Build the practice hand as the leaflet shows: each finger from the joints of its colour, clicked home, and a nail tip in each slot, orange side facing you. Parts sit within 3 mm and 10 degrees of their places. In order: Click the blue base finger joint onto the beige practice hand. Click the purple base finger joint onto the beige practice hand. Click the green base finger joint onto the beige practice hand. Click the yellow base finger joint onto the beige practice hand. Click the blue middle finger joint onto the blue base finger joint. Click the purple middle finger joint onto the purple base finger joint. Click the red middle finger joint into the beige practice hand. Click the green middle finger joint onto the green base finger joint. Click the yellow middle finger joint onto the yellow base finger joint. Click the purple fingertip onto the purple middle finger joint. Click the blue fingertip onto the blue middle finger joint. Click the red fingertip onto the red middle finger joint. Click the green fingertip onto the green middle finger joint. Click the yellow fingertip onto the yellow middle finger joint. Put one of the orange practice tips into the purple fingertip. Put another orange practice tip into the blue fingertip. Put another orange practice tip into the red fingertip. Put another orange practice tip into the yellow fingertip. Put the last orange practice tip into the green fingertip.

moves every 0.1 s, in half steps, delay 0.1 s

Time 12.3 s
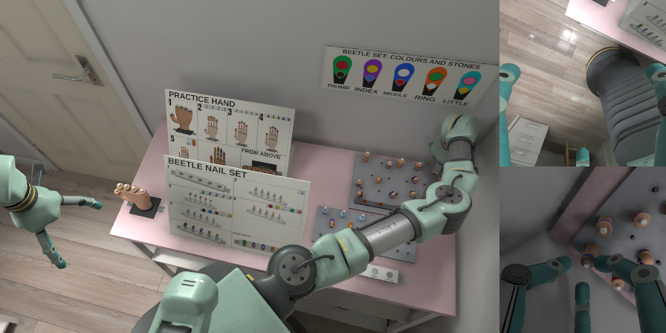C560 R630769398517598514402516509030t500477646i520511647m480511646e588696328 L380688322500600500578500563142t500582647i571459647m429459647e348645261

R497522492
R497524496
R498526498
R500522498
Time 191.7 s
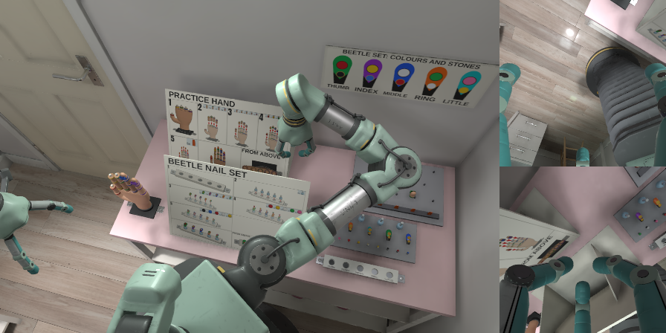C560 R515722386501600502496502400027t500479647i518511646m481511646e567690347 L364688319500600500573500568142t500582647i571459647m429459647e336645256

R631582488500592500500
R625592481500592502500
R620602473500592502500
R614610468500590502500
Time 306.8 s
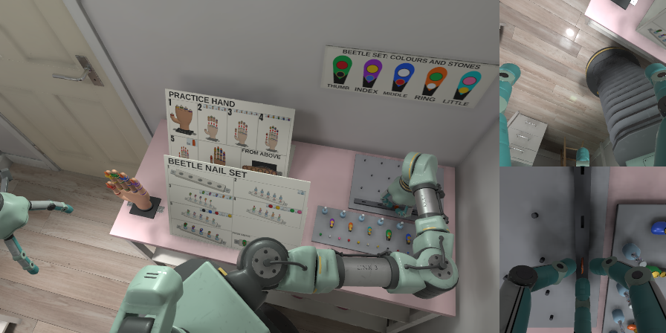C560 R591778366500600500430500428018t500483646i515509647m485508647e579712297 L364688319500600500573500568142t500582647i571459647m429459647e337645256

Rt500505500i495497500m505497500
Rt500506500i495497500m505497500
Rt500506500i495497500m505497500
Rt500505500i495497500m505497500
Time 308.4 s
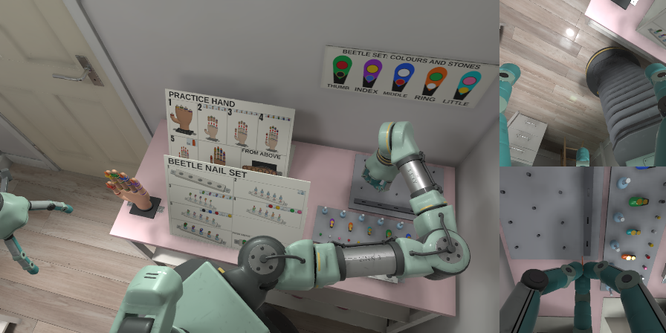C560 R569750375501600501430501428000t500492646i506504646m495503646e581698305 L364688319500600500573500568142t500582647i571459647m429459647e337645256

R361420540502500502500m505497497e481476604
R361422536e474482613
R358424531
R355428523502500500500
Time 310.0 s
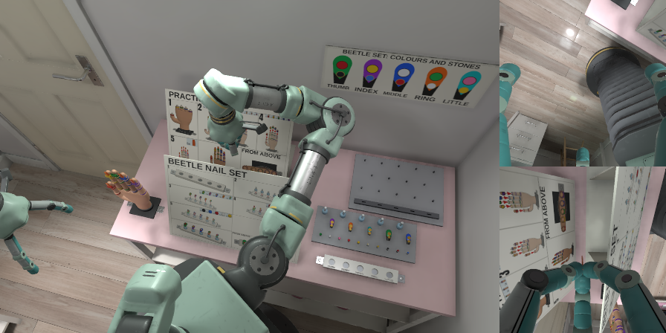C560 R467708383502600506430505429000t500492646i507504646m495503646e529679381 L364688319500600500573500568142t500582647i571459647m429459647e337645255

R338484480e342450530
R338490480502500502500e341462520
R338494482i493493495m504498498
R338498480504500502500
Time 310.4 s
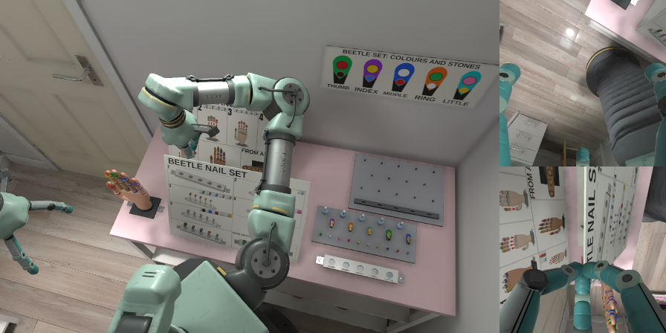C560 R439705380503600507430507429000t500492646i507504646m495503646e503669387 L364688319500600500573500568142t500582647i571459647m429459647e337645256

R338502480
R336504480
R338504482502500500500
R344510484
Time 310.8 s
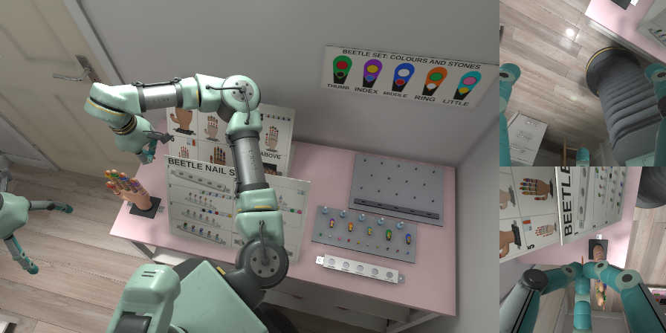C560 R411705377503600508430508429000t500492646i506504646m495503646e475666386 L364688319500600500573500568142t500582647i571459647m429459647e337645256

R358518482
R388530486502500502500
R423540491
R460546498
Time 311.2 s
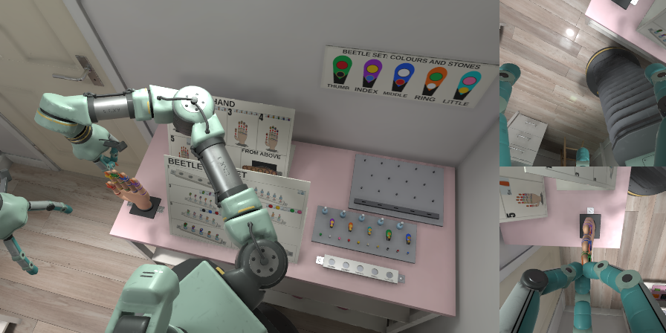C560 R386708375504600509430509429000t500492646i506504646m495503646e452666378 L363688318500600500573500568142t500582647i571459647m429459647e337645255

R486548499t500506497i494493496m503499499
R500534500t500505498i495494497m502499499
hold
Ri495494496
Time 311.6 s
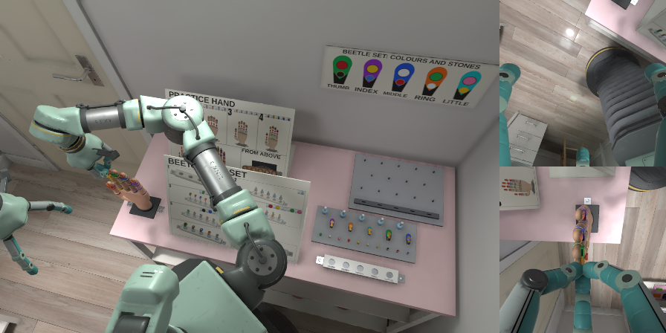C560 R380716375503600509430509429000t500492646i507504646m495503646e447671378 L363688318500600500573500568142t500582647i571459647m429459647e337645255

R502498498
hold
hold
hold
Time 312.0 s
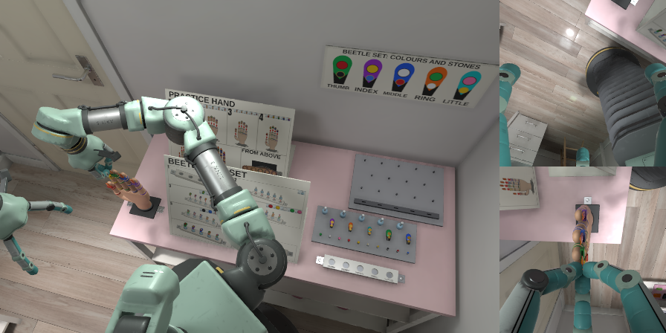C560 R380717375503600510430509429000t500492646i507504646m495503646e447672378 L363688319500600500573500568142t500582647i571459647m429459647e337645255

hold
R504498500
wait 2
R506504497502504504500
R508508499503508508500
R508512499
R504510500
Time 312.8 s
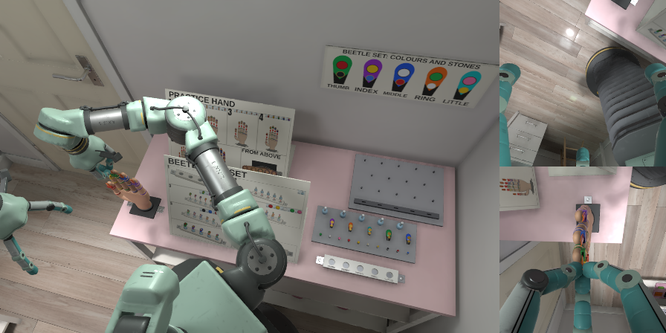C560 R381718375501599510429508430000t500492646i507504646m495503646e449673379 L363688318500600500573500568142t500582647i571459647m429459647e337645255

R502506500
hold
hold
hold
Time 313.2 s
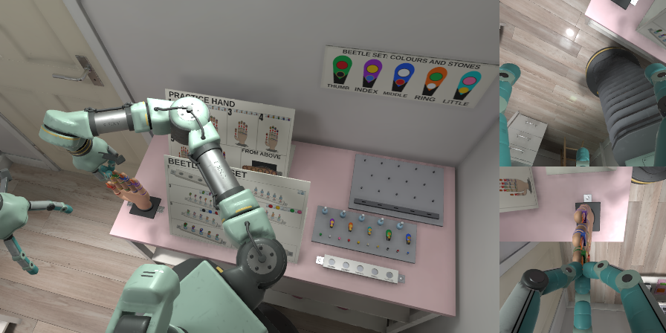C560 R381719375500599511427507432000t500492646i507504646m495503646e450675380 L363688319500600500573500568142t500582647i571459647m429459647e337645255

R502498498
hold
R500500498
R500502498
R500504498
R502504498
R502502498
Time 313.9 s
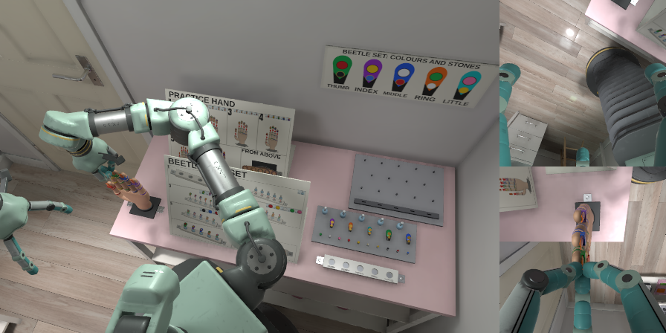C560 R381720375500599511427507432000t500492646i507504646m495503646e449675380 L363688319500600500573500568142t500582647i571459647m429459647e337645255

hold
R502498500
hold
hold
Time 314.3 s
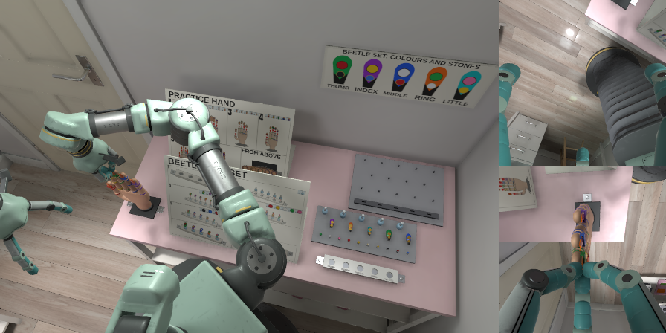C560 R381721375500599511427507432000t500492646i507504646m495503646e449676380 L363688319500600500573500568142t500582647i571459647m429459647e337645255

R502496502492500503500
R502496504484500503500
R504496504484500503500
hold
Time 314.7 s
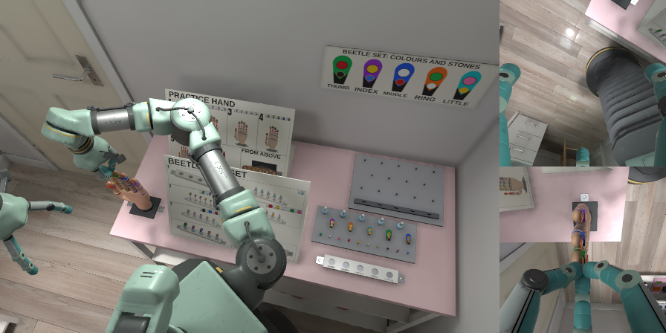C560 R381720376499600505427503431000t500492646i507504646m495503646e450677380 L363688318500600500573500568142t500582647i571459647m429459647e337645255

hold
hold
hold
hold
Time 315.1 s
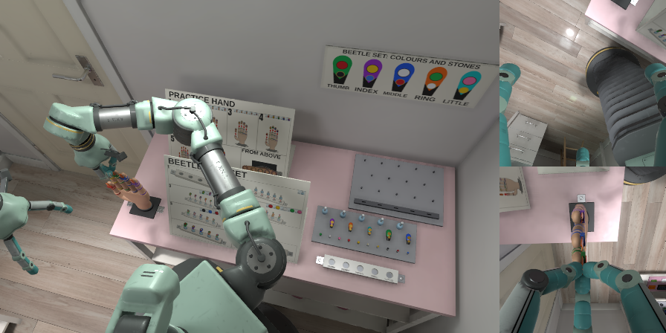C560 R381720376498600503427501431000t500492646i507504646m495503646e451677381 L363688319500600500573500568142t500582647i571459647m429459647e337645255

Rt500503498i498497498m501499499
Rt500499500i499500500m501500500
Rt500498500i501501500m499501500
Rt500497500i502501500m497502500
Rt500497500i504502500m496502500
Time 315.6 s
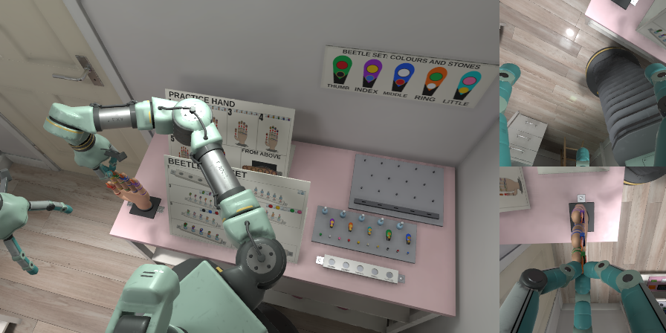C560 R381720376498600503427501431001t500490647i507505647m494503646e451677381 L363688319500600500573500568142t500582647i571459647m429459647e337645255

Rt500493500i507504500m492505500
Rt500485500i514508500m486508500
Rt500479500i519511500m480511500
Rt500477500i521512500m478512501
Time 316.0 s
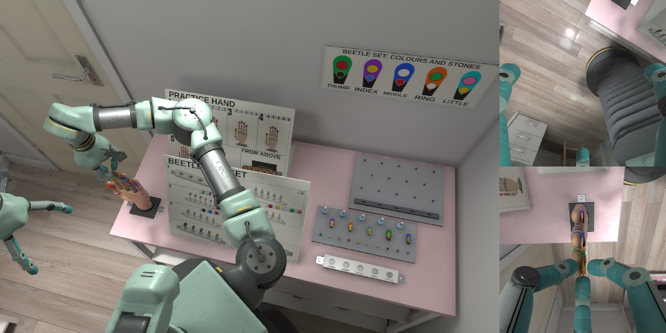C560 R381720376498600503427501431018t500482647i514509646m486508646e451677381 L363688319500600500573500568142t500582647i571459647m429459647e337645255

Rm484509501
hold
hold
hold
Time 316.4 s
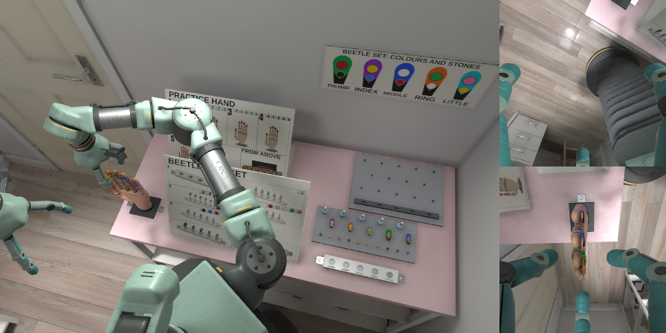C560 R381720376498600503427501431064t500460647i534520646m466519647e451677381 L363688319500600500573500568142t500582647i571459647m429459647e337645255

hold
R502488498
R502474498
R502446498
R502420496
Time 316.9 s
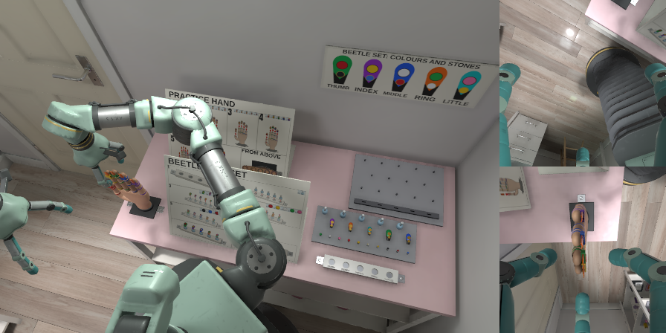C560 R381718376498600503427501431066t500459647i535521646m465520647e450676380 L363688319500600500573500568142t500582647i571459647m429459647e337645255

R505404490500504500500
R511406483500508500500
R521424470498514500500
R530444457498520498500
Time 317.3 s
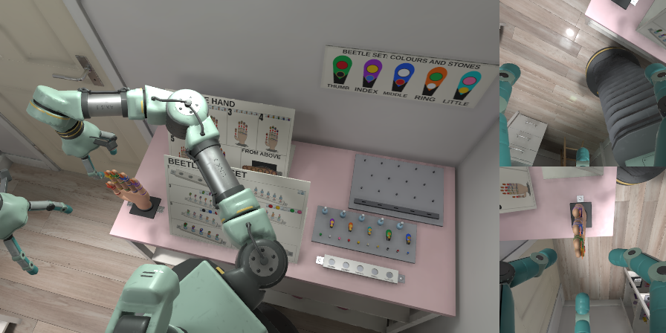C560 R382704374498600503426501433066t500459647i535521646m465520647e450666378 L363688318500600500573500568142t500582647i571459647m429459647e337645255

R539470442496524498500
R548490429496524498500
R550506427496522498500
R543510436498516498500
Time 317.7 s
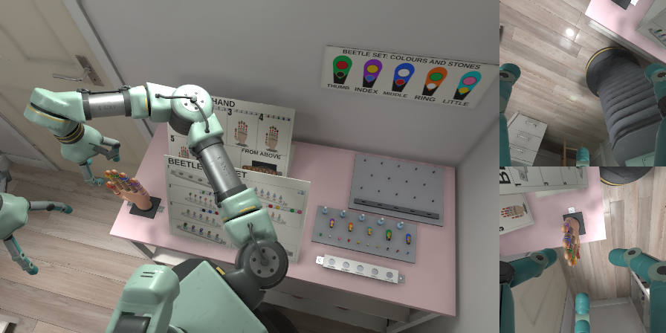C560 R388699365499600501417500444066t500459647i535521646m465520647e453663378 L363688318500600500573500568142t500582647i571459647m429459647e337645255

R530508455498510498500
R516504475
hold
hold
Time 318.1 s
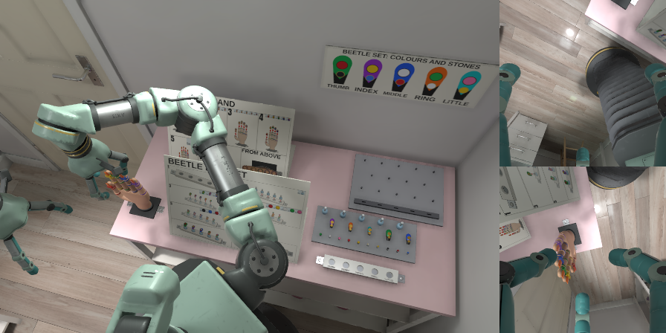C560 R393700357500600500414500449066t500459647i535521646m465520647e455666380 L363688318500600500573500568142t500582647i571459647m429459647e337645255

hold
hold
hold
hold
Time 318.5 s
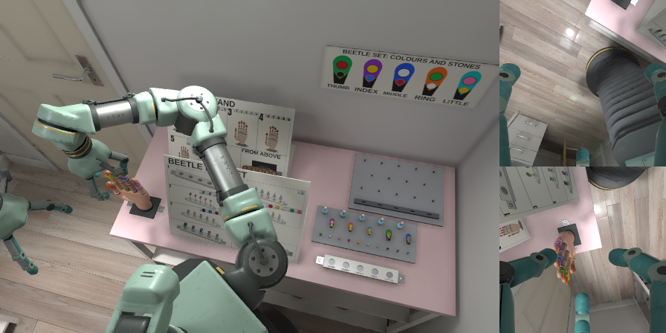C560 R393701357500600500414500449066t500459647i535521646m465520647e455666380 L363688319500600500573500568142t500582647i571459647m429459647e337645255

hold
hold
hold
hold
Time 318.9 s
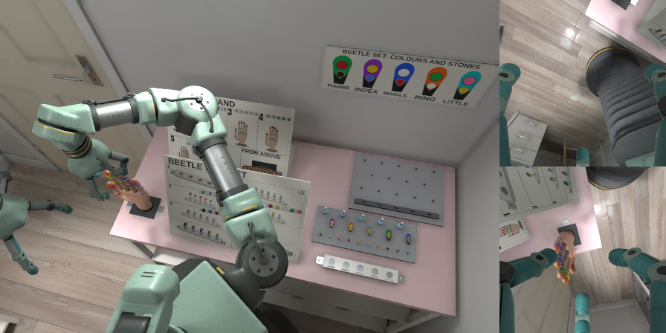C560 R393700357500600500414500449066t500459647i535521646m465520647e455666380 L363688319500600500573500568142t500582647i571459647m429459647e337645255

done
